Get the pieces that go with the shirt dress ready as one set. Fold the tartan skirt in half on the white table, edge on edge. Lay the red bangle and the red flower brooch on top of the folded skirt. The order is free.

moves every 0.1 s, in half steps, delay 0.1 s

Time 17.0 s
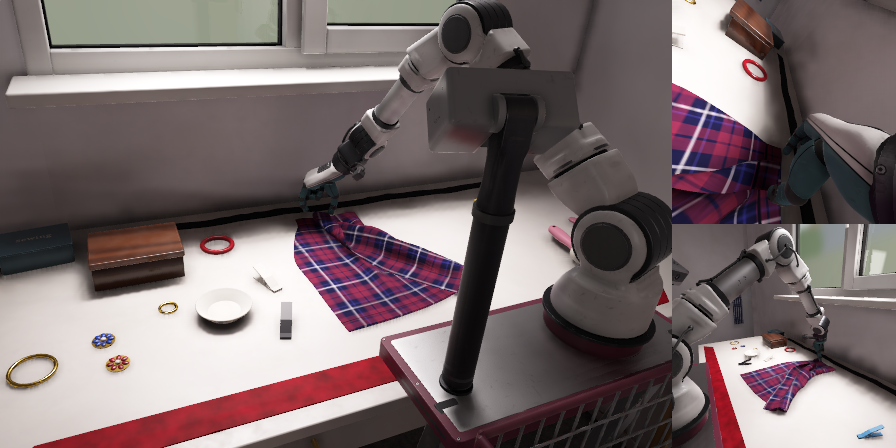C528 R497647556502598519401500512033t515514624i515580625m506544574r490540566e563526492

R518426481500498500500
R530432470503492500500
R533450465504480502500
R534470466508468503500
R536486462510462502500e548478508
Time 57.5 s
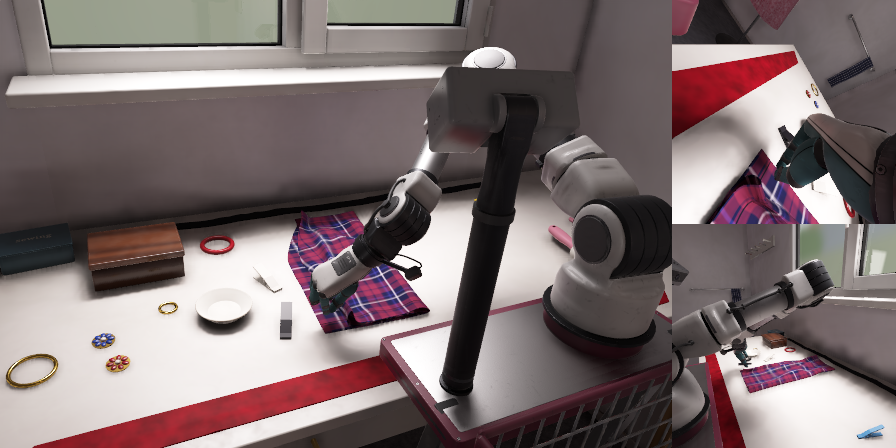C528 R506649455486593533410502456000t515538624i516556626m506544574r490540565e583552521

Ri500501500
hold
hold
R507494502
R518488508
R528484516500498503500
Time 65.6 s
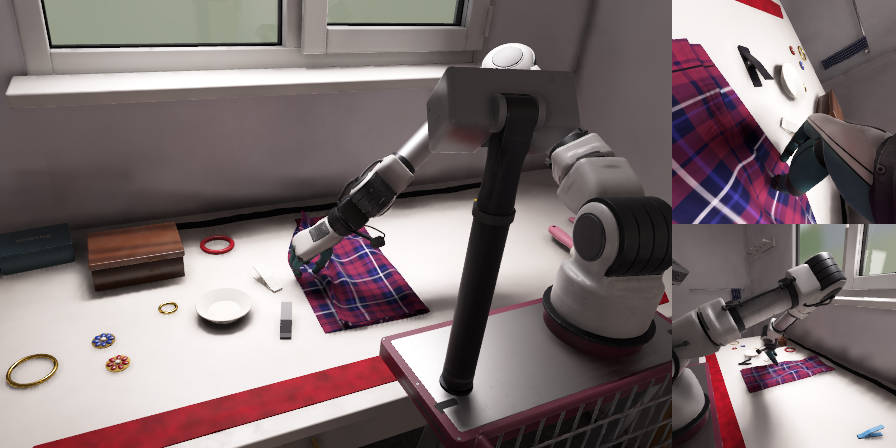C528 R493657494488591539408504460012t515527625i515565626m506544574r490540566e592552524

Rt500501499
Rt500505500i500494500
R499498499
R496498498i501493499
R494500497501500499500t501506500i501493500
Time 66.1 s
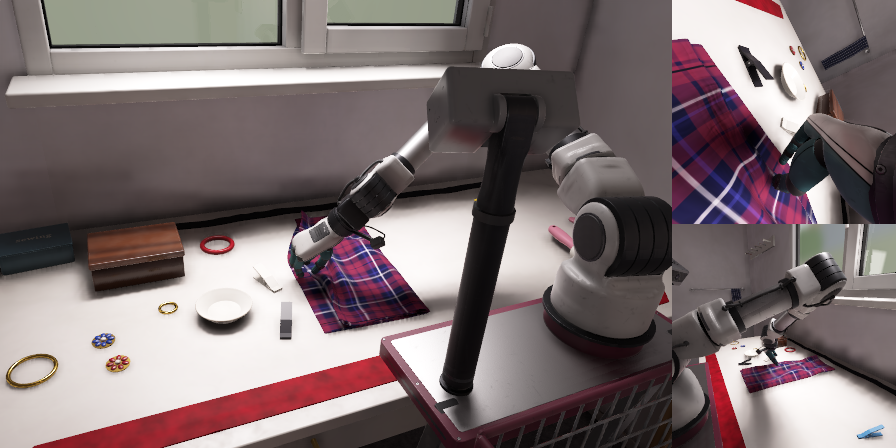C528 R493657494488591539408505460005t514530625i516558625m506544574r490540566e592552524

R496500496
R496500496t501506500i501494500
R494500497501500499500t501507500i501493499
R494500497t501508499i501493498
R494500497t502508498i501495498
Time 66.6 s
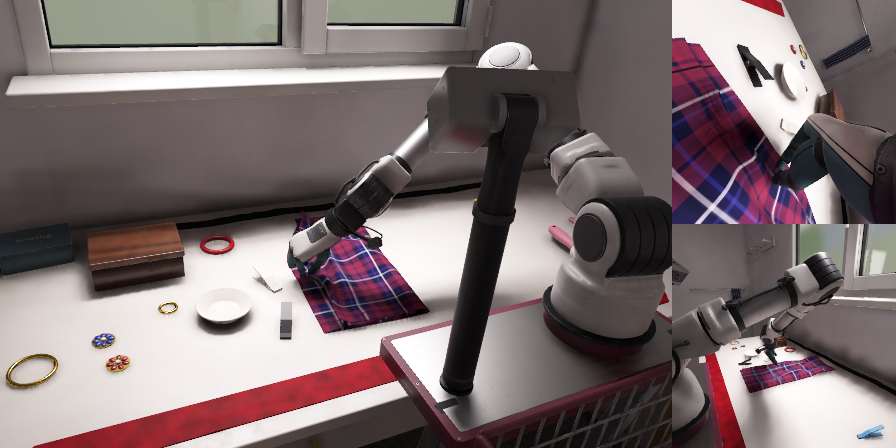C528 R492657493489591540408506460000t513535625i517550625m506544574r490540566e590551523

R494500497500500497500t503514495i502489496m500500498r500500498
R494500497t503520492i503484493m500500497r500500497
R494500497t504521492i503482492m500500497r500500497
R496500496t504521492i503482491m500500497r500500497
Rm500500497r500500497
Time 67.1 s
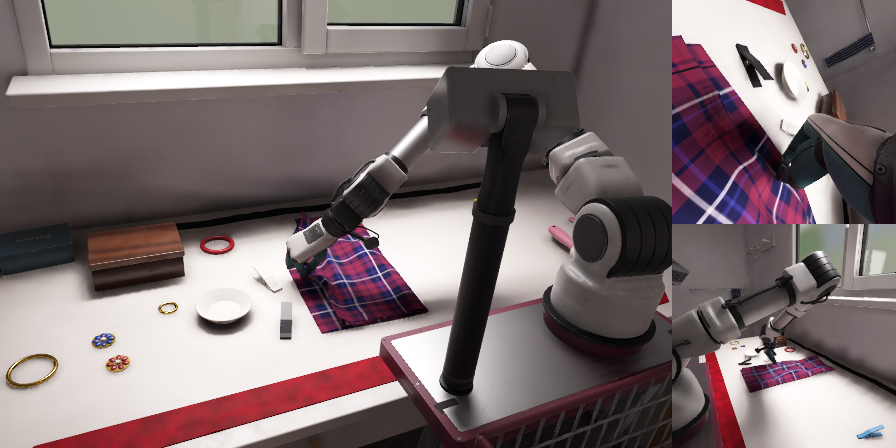C528 R491658493490591540408507461000t512538624i518546624m506544571r490540562e588551522

Rt505522492i503483491m500500497r500500497
Ri503483491m500500497r500500497
Rm500500497r500501497
R499496499
R497482497t505511496i501493497m500500501r500500501
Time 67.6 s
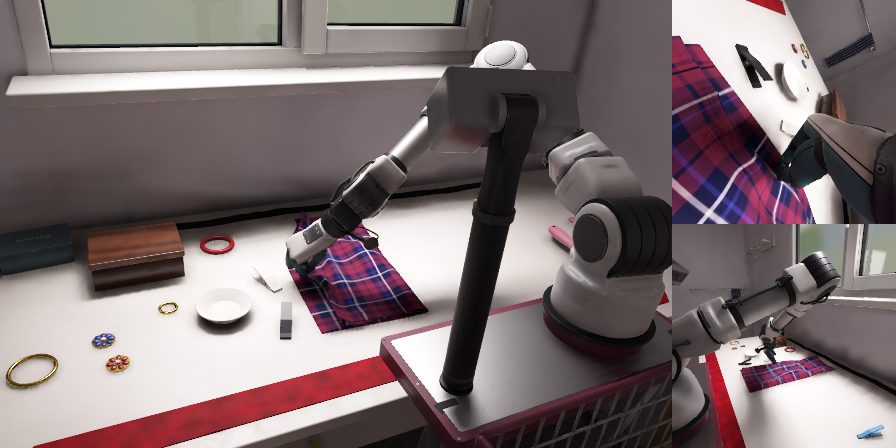C528 R491657493490591540408507460000t512539624i518546624m506544566r490541558e588551522

R498466491t504492500i498514502m500500505r500499505
R504454480t503479500i498523501m500500506r500500507
R510452467t502479501i498527501m500500506r500499506
R520468450499500499500t500486500m500500502r500500504
R529486439497498500500m500500502
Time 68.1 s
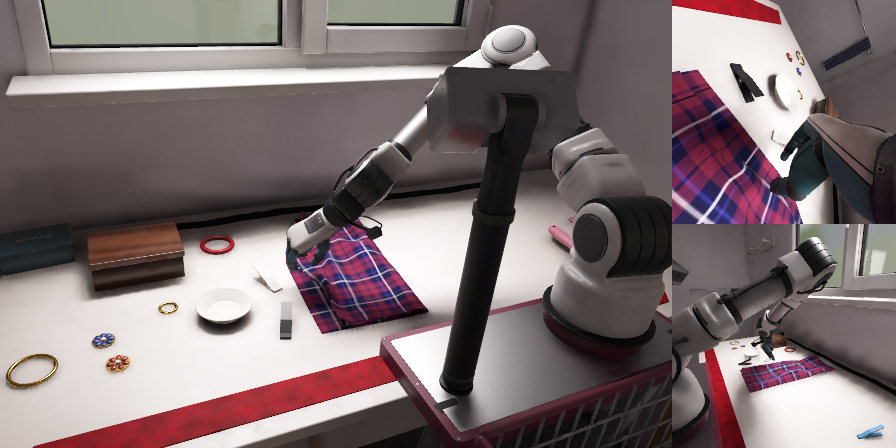C528 R493648486490591540409507460025t515519625i515574626m506544573r490540566e589542518

R535496431496498501500
R536498430496498501500
R535498431496498498500
R533498432497498500500
R530498438497498500500
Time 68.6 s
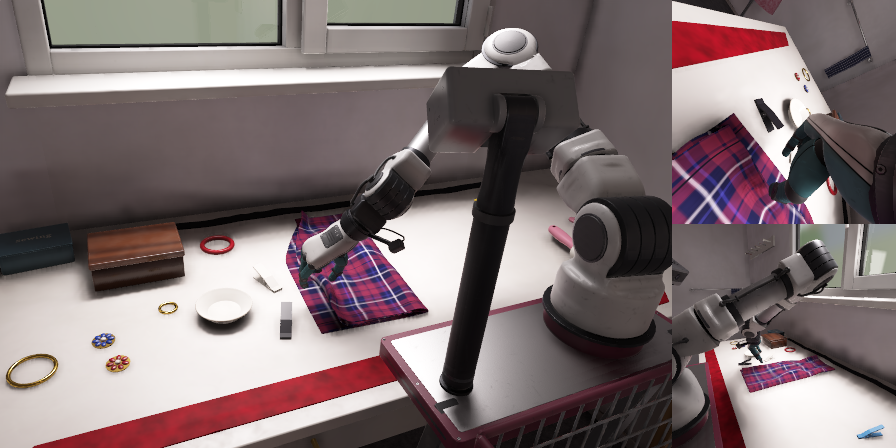C528 R502648469489592537409506458027t515517624i515576626m506544574r490540566e588545519

R527498446497498500500
R521498457
R516498467
R508498482e494498497
Re499496499
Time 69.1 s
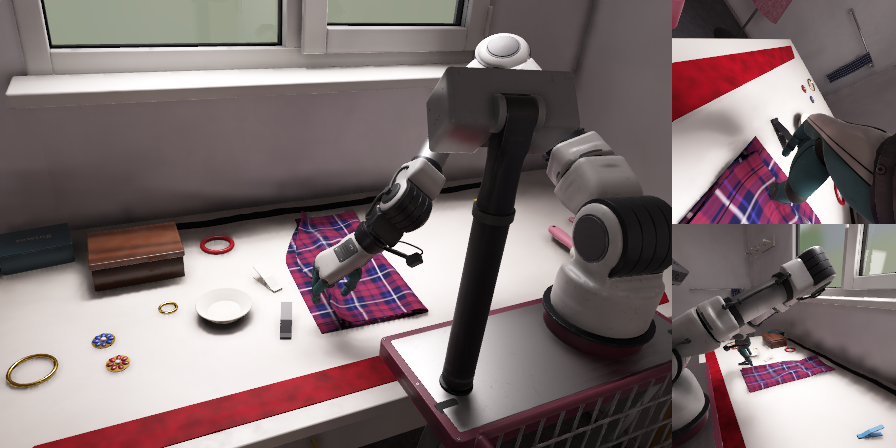C528 R507648459489593535410505458027t515517624i515576626m506544574r490540566e585547519

hold
hold
R501508499499500499500
R503518500
R503526500499498501500
R501526499500498500500
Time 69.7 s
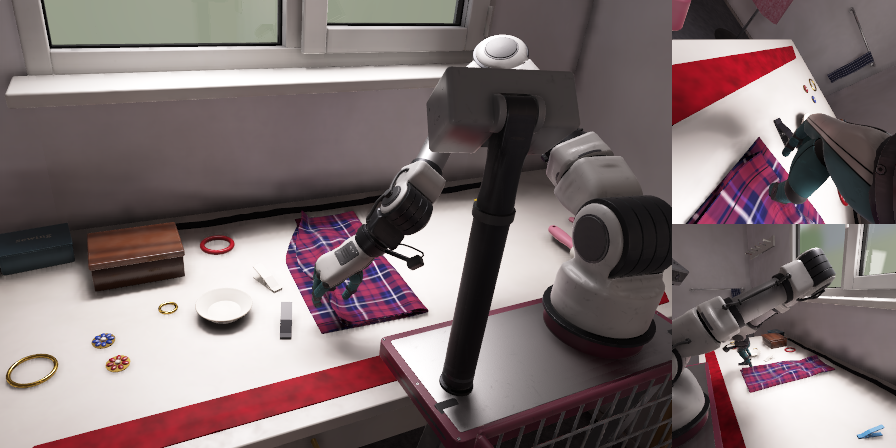C528 R507651459489593534410505457027t515517624i515576626m506544574r490540566e585550521

R501524499
R501522499
R501516499
R500510497
hold
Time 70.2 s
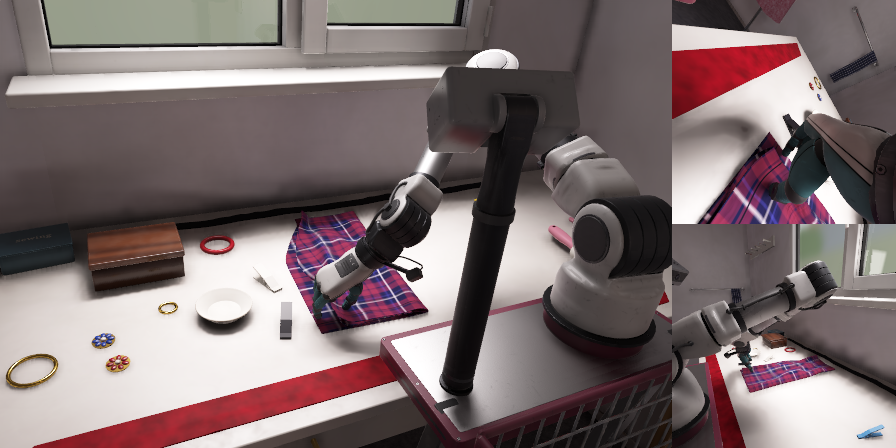C528 R507657459489593534410505457027t515517624i515576626m506544574r490540566e583556522

hold
hold
R499500499t501512501i500487500
R497500497t501512500
R496502496t501513500i501487500
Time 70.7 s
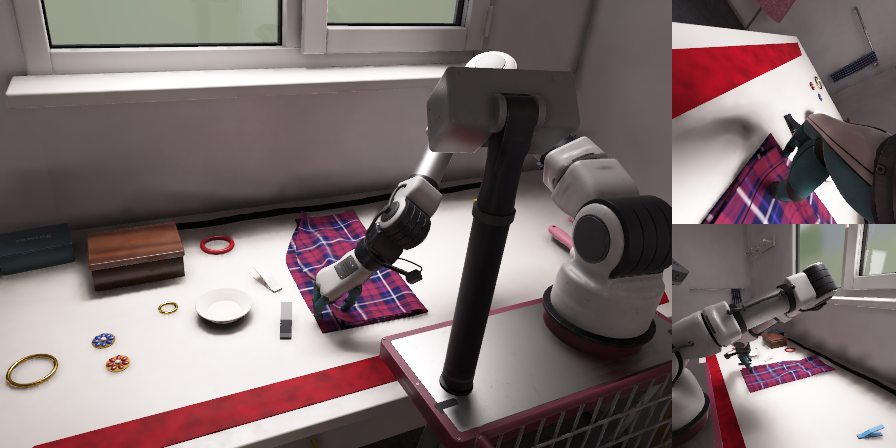C528 R507657459489593534410505457015t514524625i515566626m506544574r490540566e583556522

R494502497500502497500t501507499
R494502497t501506499
R494502497501500499500t502509498i501490497m500500499r500500499
R497502497501500499500t502515496i502484495m500500497r500500497
R496500496502500496500t503520494i503479492
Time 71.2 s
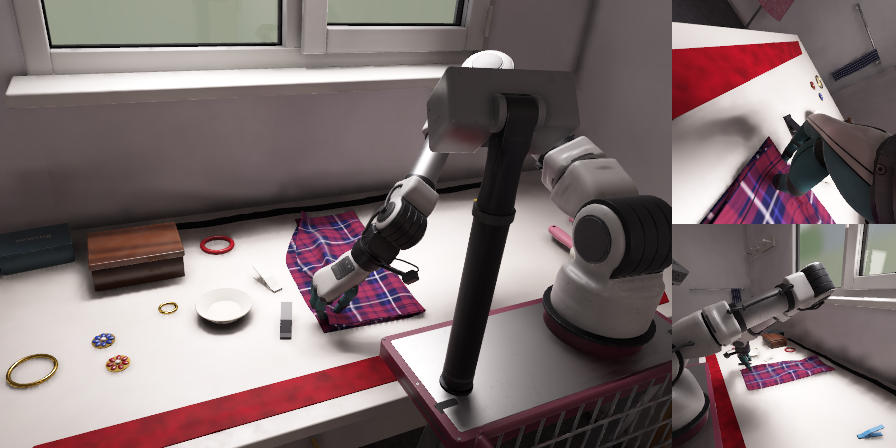C528 R506657459491593535410507457000t514533623i517554624m506544573r490540565e581556521

R494500497m500500497r500500497
R494500497t503513496i502490496m500500497r500500497
R496502496501500499500t502506498i501497499m500500497r500500497
R496500496t501504499i500498500m500500497r500500497
R493500495t502503499i500498500m500500497r500500497
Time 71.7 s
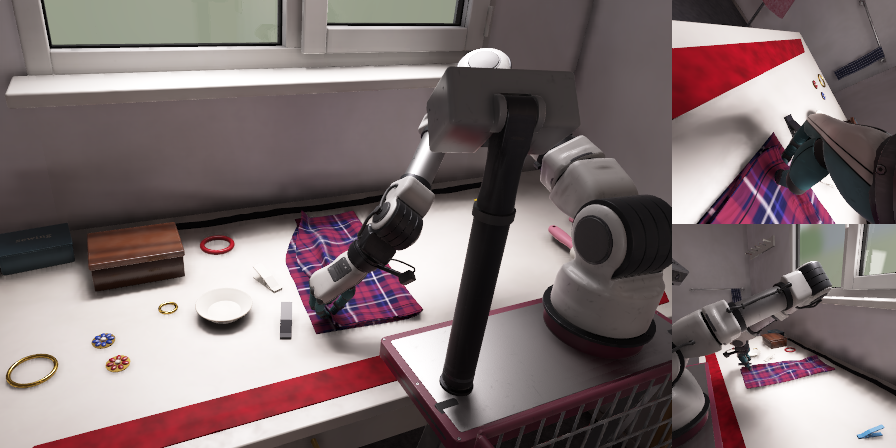C528 R505657458493593536410509457000t514535623i517551623m506544568r490540560e578554520

R493502495500500497500t502503500i500499500m500500497r500501498
Rt502502500i500501500
R496500496t501502500m500500501r500501501
Rt501501500i499502501m500500502r500500502
Ri499502501m500500503r500500503
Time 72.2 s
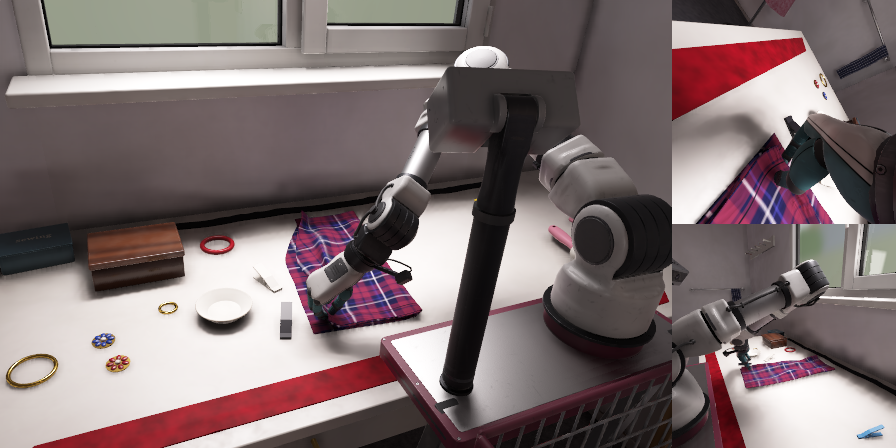C528 R504657458494593536410511457000t514534624i517551624m507544567r490541560e576553519

Ri500503501m500500503
Rt502501500m500500503r500500503
Rr500499502
R497502497m500500502r500499502
Rt501500500
Rr500500501
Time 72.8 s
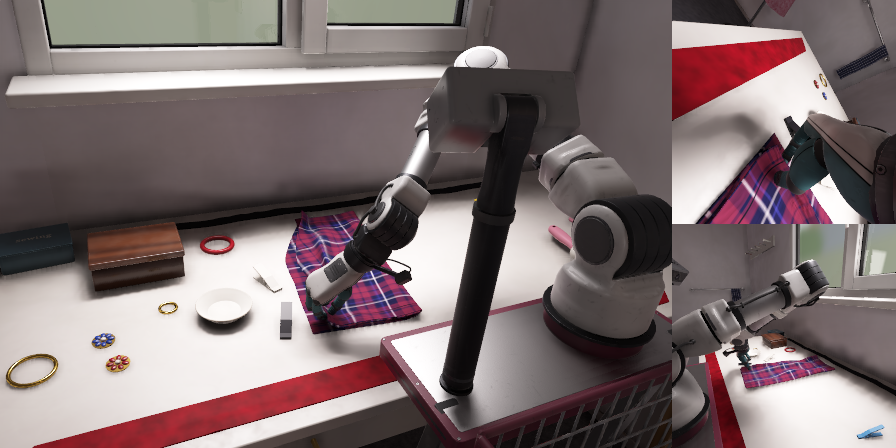C528 R504657457494593536410511457000t514533624i517551624m507544571r490540563e576553518

Rm500500501
hold
R499492499t502500500i499505502r500500501
R497476497t501496500i498511502m500500501
R494462500t501492500i498515501m500500502r500500502
R491452508501500501500t500491500i499513500
R486460529503504503500
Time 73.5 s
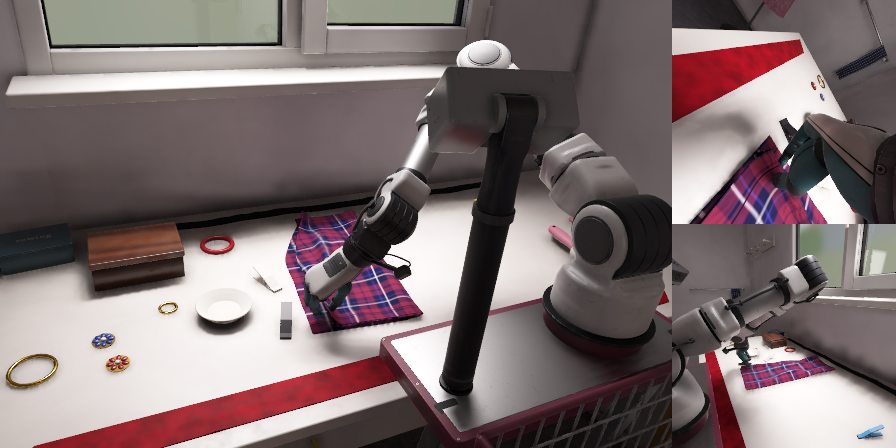C528 R503652458494593536410511457011t515528624i515564625m507544574r490540566e578547516

R482480551501506504500
R480494564503506506500
R481500568503506506500
R483500561503506506500
R484500554503506506500
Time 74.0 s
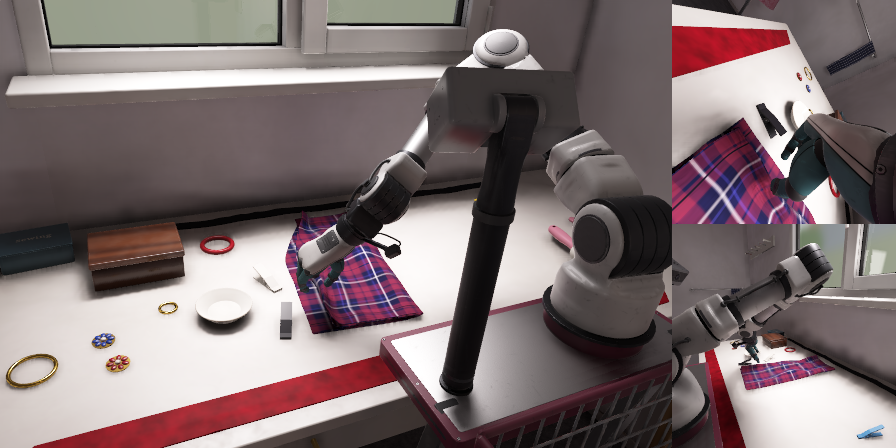C528 R498649474492592538408507462018t515523624i515570625m507544574r490540566e586546519

R487498542503504506500
R490498531501504504500
R493498519
hold
hold
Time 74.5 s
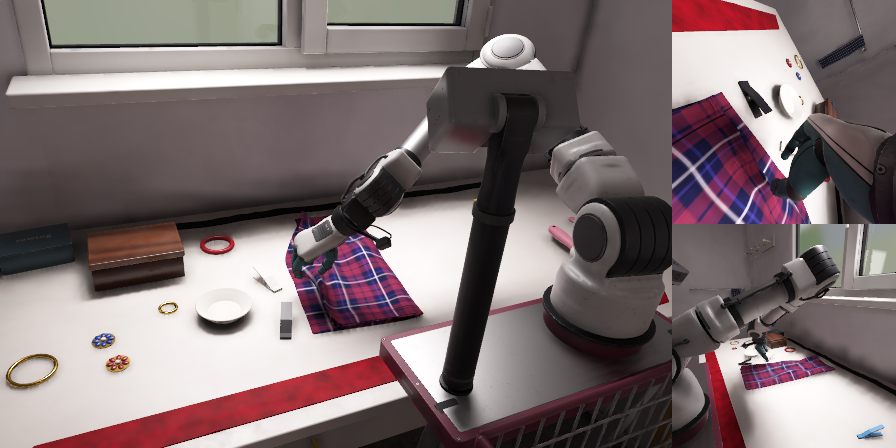C528 R495649481490591539406505465019t515523624i515570625m507544574r490540566e589547521

R502498496i500499500
R506496486t500502500i500498500
R513496475499502501500t501508499i501492498m500500498r500500498
R517494463497502503500t500501500i500498500m499500500r499500500
R523496457497502503500t501507499i501493499m500500499r500500499
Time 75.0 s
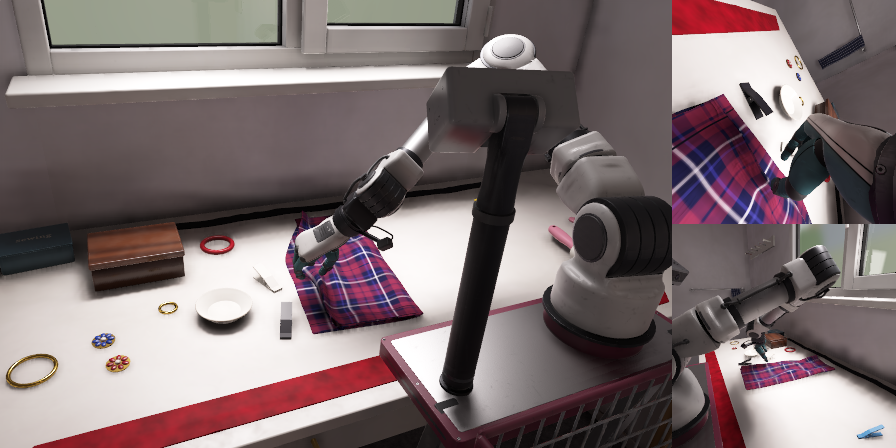C528 R497649478490592539406504466012t515527624i516565624m507544573r490540565e590548521

R525496453497502503500t500500501i499502501m500500501r500500501
R525496450497504503500t500505499i500496499m500499500r501500500
R522508456497504503500t499498501i499503501m500500501r500500501
R517520468497502503500
R509528483
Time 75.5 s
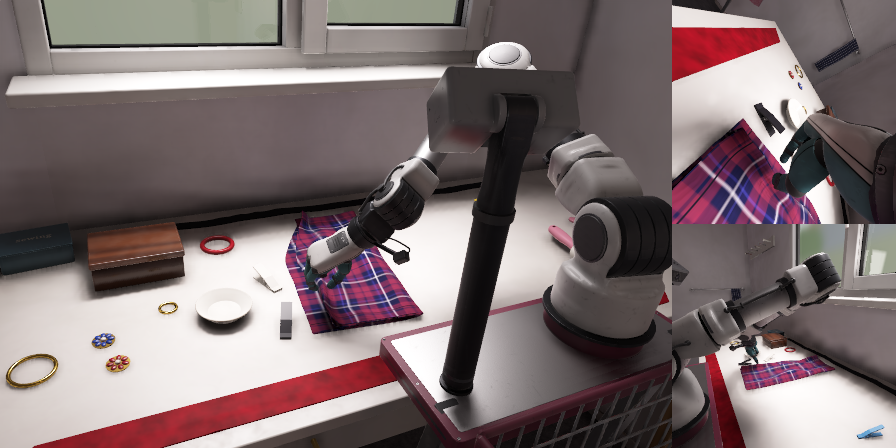C528 R503650467488592536405500468010t515529624i515565625m506543574r490540566e587554523

R503528492t500499500
R500524497
R500516497
hold
hold
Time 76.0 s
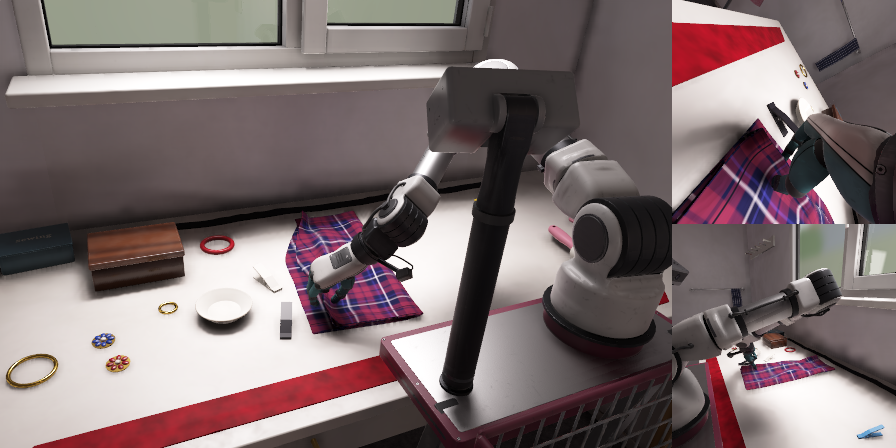C528 R504656466488593536405500468012t515527624i515566626m506544574r490540566e585561525

R500498500
hold
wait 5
Rt500505500i500494500
hold
Rt500505500i501493500
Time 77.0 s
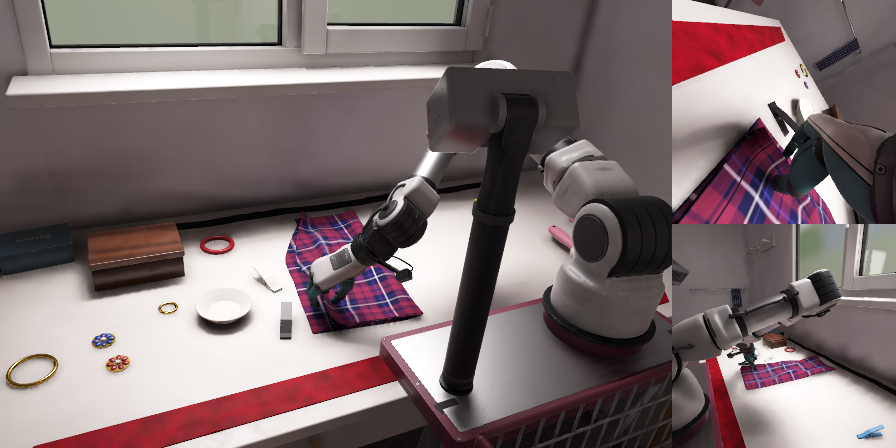C528 R504656466488593536405500468007t515531624i515562626m506544574r490540566e586561525

Rt500504500i501493500
Rt500504500i501494500
Rt500504500i501493499
Rt500505500i501493499
Rt500505500
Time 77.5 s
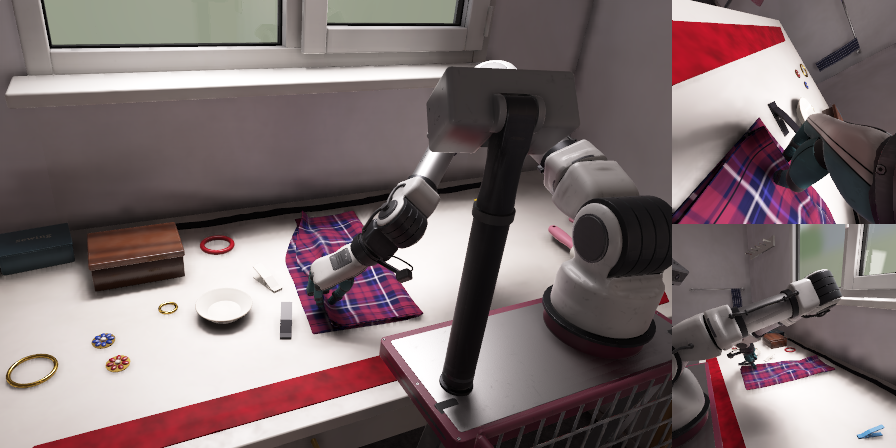C528 R504656466488593536405500468000t515536625i517553626m506544574r490540566e586561525

Rt500506500i500495499
Rt500507499
Ri500497499
Rt501510497i501491497m500500499r500500499
Rt502515495i503485495m500500497r500500497
Rt502518493i503482493
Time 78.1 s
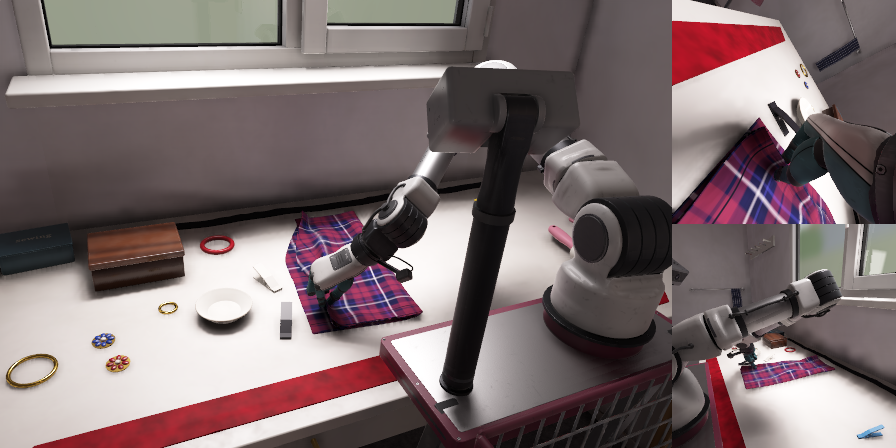C528 R504656466488593536405500468000t515538625i517553626m506544573r490540565e586561525

Rm500500497r500500497
Rm500500497r500500497
Rm500500497r500500497
Rm500500497r500500497
Rm500500497r500501497
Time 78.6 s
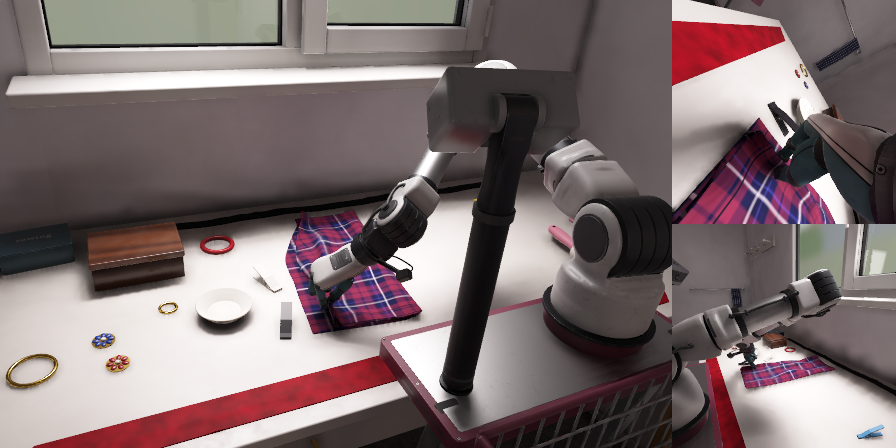C528 R504656466488593536405500468000t515539625i523551626m506544568r490541560e586561525

Rm500500497r500501497
Rm500500497
Rr500501498
R501494501m500501498
R503484503r500501499
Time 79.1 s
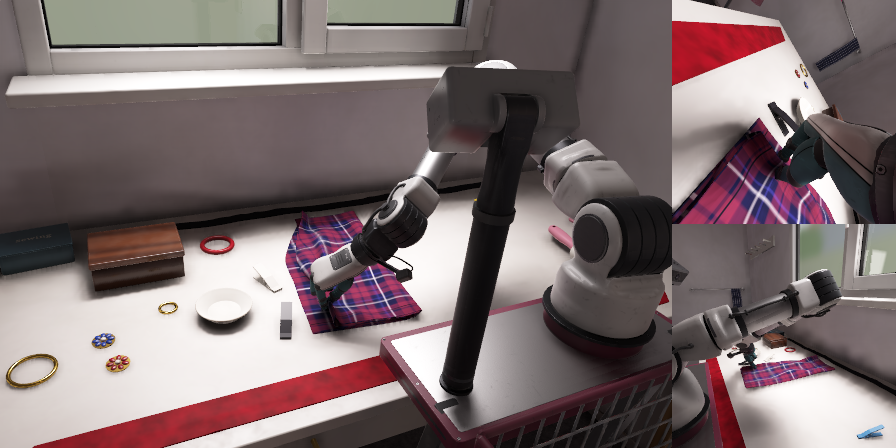C528 R504656466488593536405500468000t514539625i523551626m506544564r490542556e586560525

R504472504499498499500
R504464504499496499500
R505456506
R505448509500496500500
R504442510499496499500e534426475
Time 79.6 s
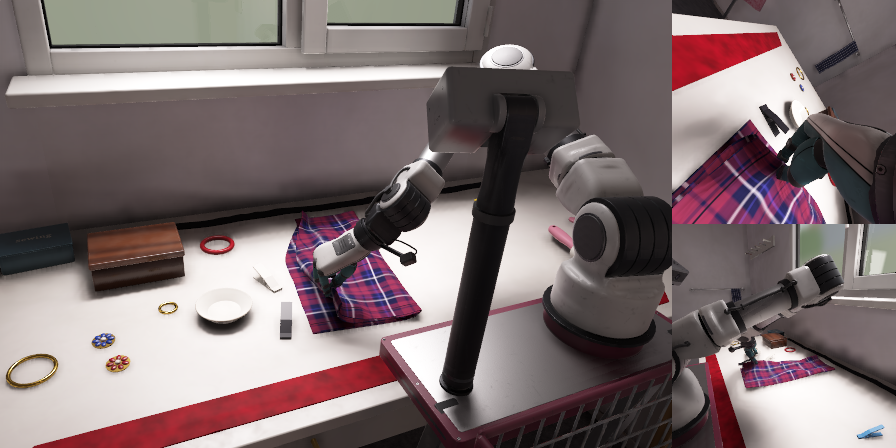C528 R505645468487593535406500465000t512541624i523550626m506545563r490543556e592550523

R501436510499498496500t504515495e527414462
R493438507502500493500
R488442505503500492500
R483448499503500489500
R479460495505500488500
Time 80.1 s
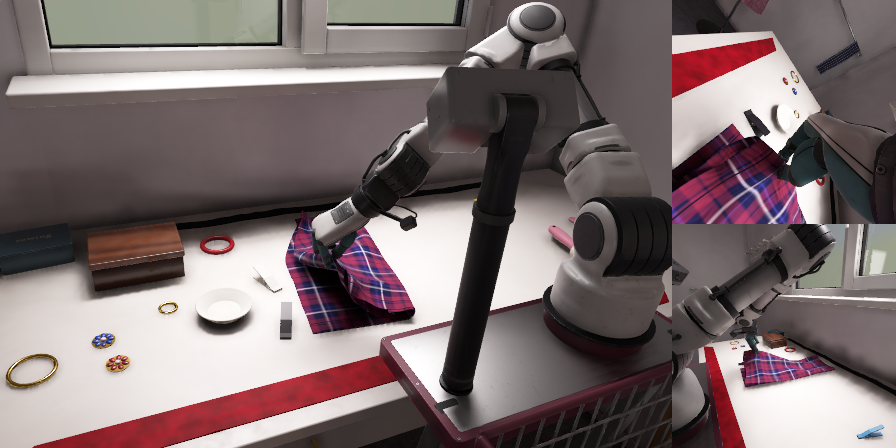C528 R504632470493593536406507465000t512541624i523550626m506545563r490543556e595528510

R476472492503500489500
R479482492503500492500
R488488492503500494500
R495494494
hold
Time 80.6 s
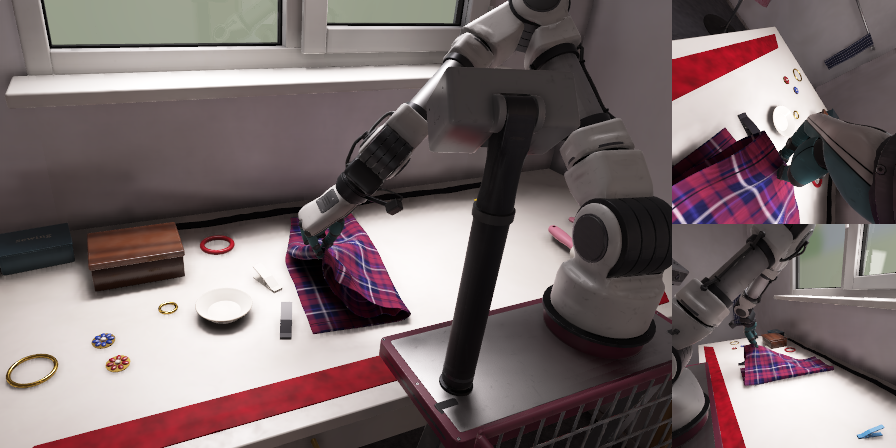C528 R500628469500592538407514465000t512541624i523551626m506545563r490543556e590521503

hold
hold
hold
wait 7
R496508496501500499500
R492520491502500496500
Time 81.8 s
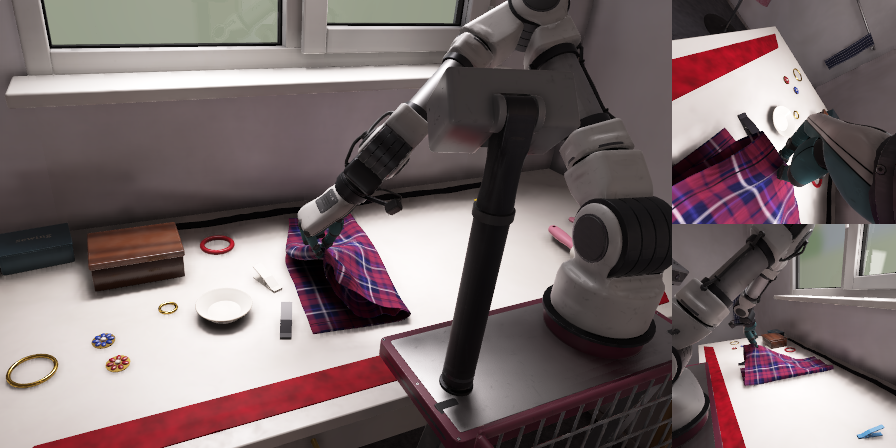C528 R499629468500592539407515466000t512541624i523551626m506545563r490543556e590521503

R486532488503502494500
R485540486503502494500
R485548486502502493500
R488552487502502493500
R491554487503500492500
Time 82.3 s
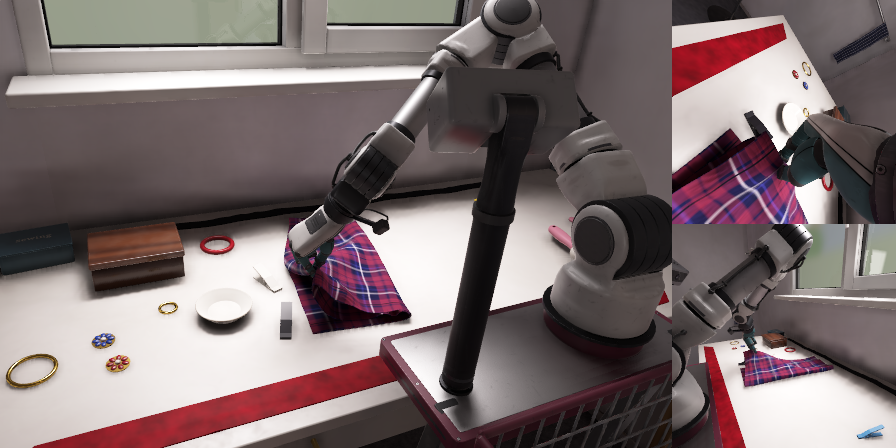C528 R496640466506591540408520467000t512541624i523550626m506545563r490543556e577529505

R495554488
R499548493503500494500
R502540496
R502528496502500496500
R502522496
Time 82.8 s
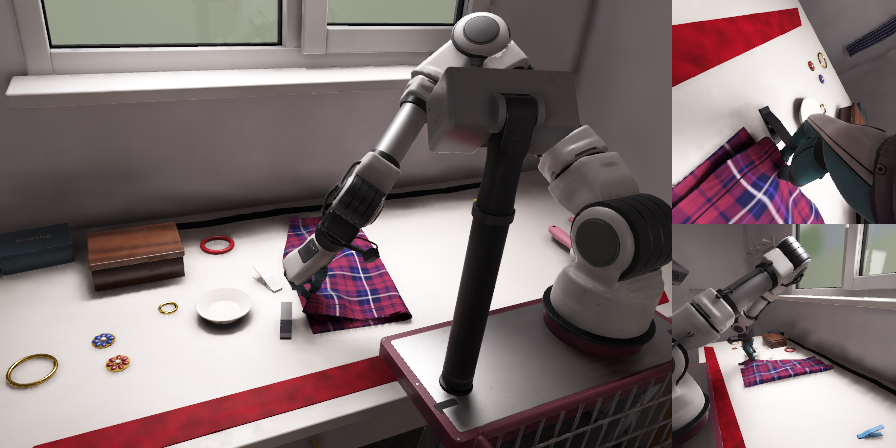C528 R496653465511590542409526468000t512541624i523550626m506545563r490543556e568538506

R500510497
R500502497
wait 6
R501496499t505513495
Rt504504498i496493497m500499503r500499502
R501494499t504487500i494511500m500500506r500499505
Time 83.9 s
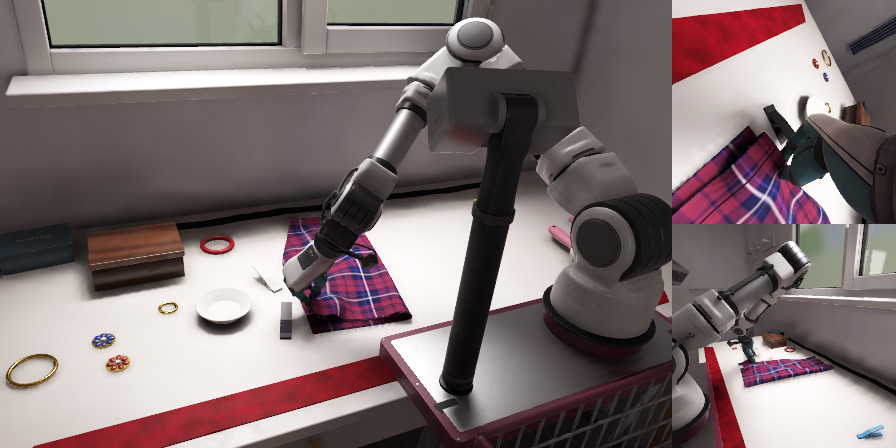C528 R496654464511590542409526468000t511541624i521550626m506544564r490542556e568539506

R499492499t504477501i494524500m500498508r500500507
R499482499t505477501i496527499m500499508r500500506
R500472497t501487500i498517499m500500502r500499505
R501458499i499505500m500501503r500498503
R500450497499498501500e529466493
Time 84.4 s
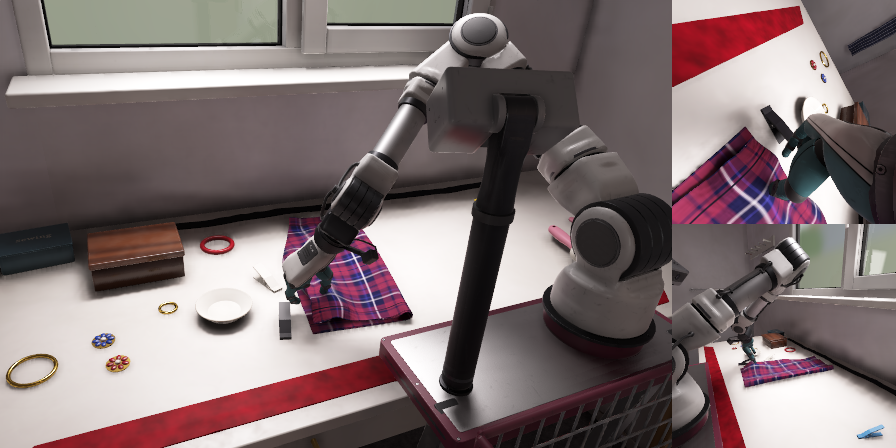C528 R496650464511590542409526468028t515517624i515577625m506543572r490541565e570535504

R500448497493492504500
R501452499487488506500
R501460499488488508500
R501470499490492507500
R499482499
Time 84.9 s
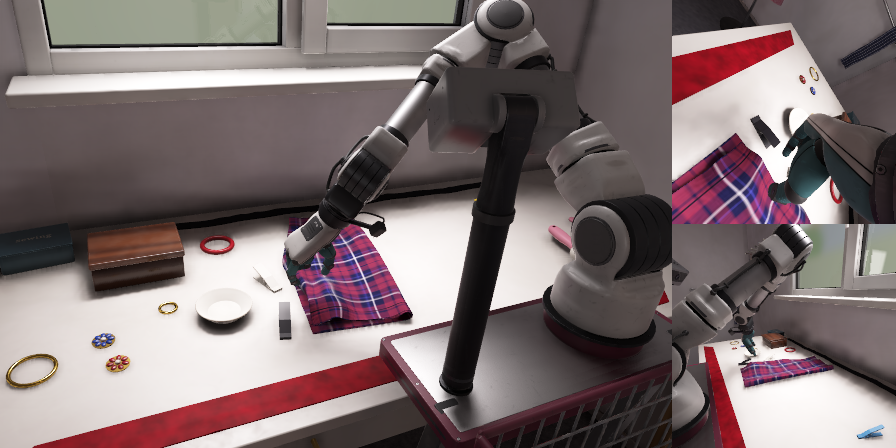C528 R496639464503593536411519459028t515517624i515576626m507544575r490540566e580529506

R499492499499498501500
hold
hold
hold
R482498489496498498500
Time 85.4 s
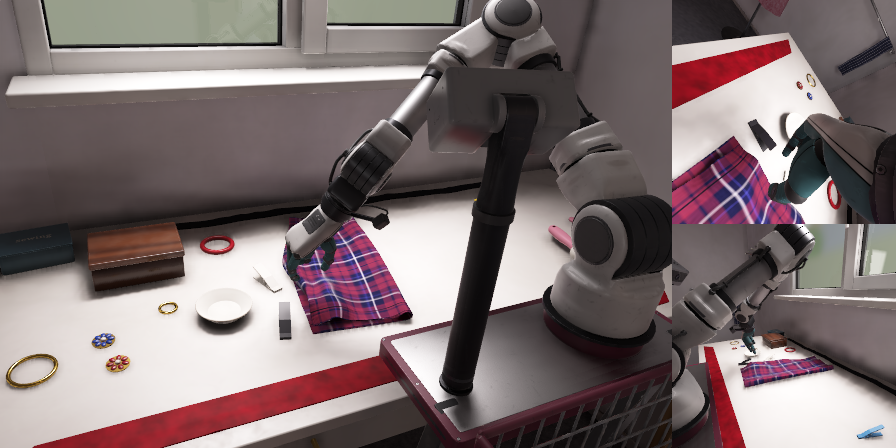C528 R495637464502594534411517457028t515517624i515576626m507544575r490540566e581528506

R463496480493494498500
R443494470493490498500
R434492465492488497500e451528496
R420492459489484497500e442544501
R406492453486482496500e433562504
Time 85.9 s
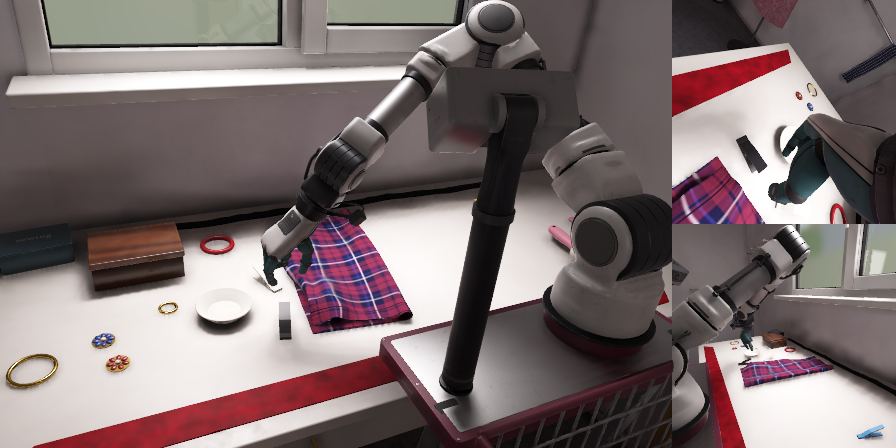C528 R478636455502597526417516447028t515517624i515576626m507544575r490540566e570534504

R399492448486482496500e426574502
R399490448486482496500e425582498
R398490449486482496500e423588492
R402490451487482498500e423588480
R399492451487480498500e421588469
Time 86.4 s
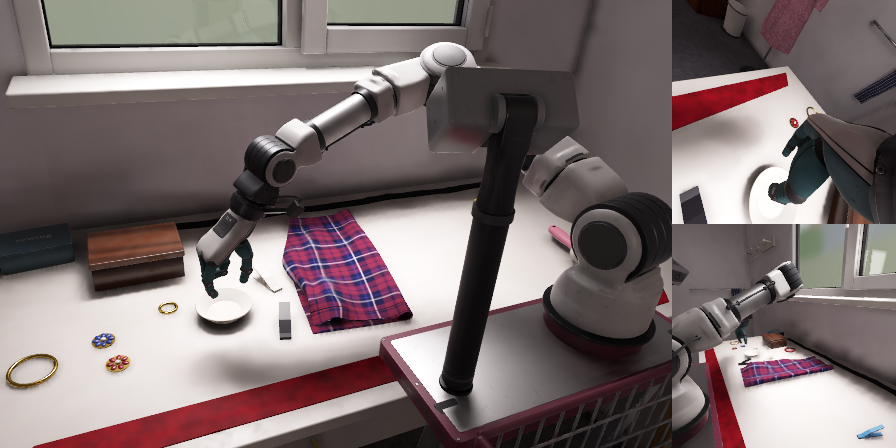C528 R452635442502599514427512432028t515517624i515576626m507544575r490540566e551555502

R396492448486480496500e417588456
R399496451483478496500e417592443
R406506453483478496500e420592432
R413524457485480498500
R423540462489484499500
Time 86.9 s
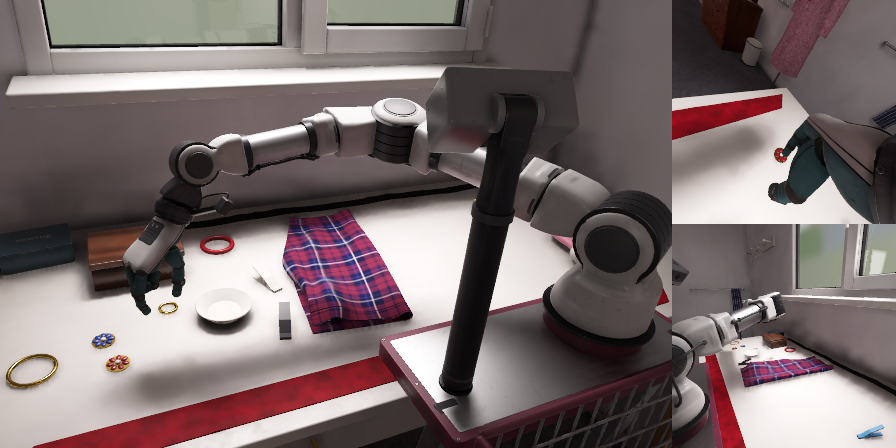C528 R429636430505600502441504419028t515517624i515576626m507544575r490540566e529578486

R439548471492488500500
R457548479493490498500
R472540487494492500500
R481528491497494500500
R490514495
